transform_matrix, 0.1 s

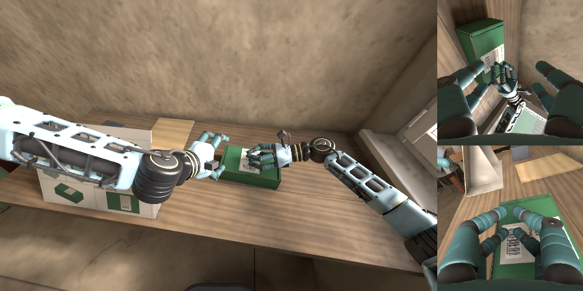R 516 -120 114, 14 93 -34, 95 -22 -21, 4, tips 19 -10 131, 19 10 131, -19 12 132, -19 -9 131. L 446 2 220, 72 -44 -54, 55 -12 83, 69, tips 18 42 131, 19 -42 131, -19 -42 131, -19 42 131. Base. Head 0 45. Camera 134 -1 562, 70 0 -71, 0 -100 0
right matrix: 0.269 0.952 0.145 0.516 0.294 -0.224 0.929 -0.120 0.917 -0.208 -0.340 0.114; gripper: 0.004; thumb: 0.019 -0.010 0.131; index: 0.019 0.010 0.131; middle: -0.019 0.012 0.132; ring: -0.019 -0.009 0.131
left matrix: 0.429 0.545 0.720 0.446 0.889 -0.117 -0.442 0.002 -0.157 0.830 -0.535 0.220; gripper: 0.069; thumb: 0.018 0.042 0.131; index: 0.019 -0.042 0.131; middle: -0.019 -0.042 0.131; ring: -0.019 0.042 0.131
base: 0.000 0.000 0.000
head: 0.001 0.787

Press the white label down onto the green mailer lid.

right matrix: 0.269 0.953 0.140 0.499 0.292 -0.219 0.931 -0.115 0.918 -0.210 -0.337 0.107; index: 0.019 0.010 0.132; middle: -0.019 0.010 0.131; ring: -0.019 -0.010 0.131
left matrix: 0.403 0.548 0.732 0.444 0.901 -0.099 -0.423 0.011 -0.160 0.830 -0.534 0.229; gripper: 0.070; thumb: 0.018 0.043 0.131; index: 0.019 -0.043 0.131
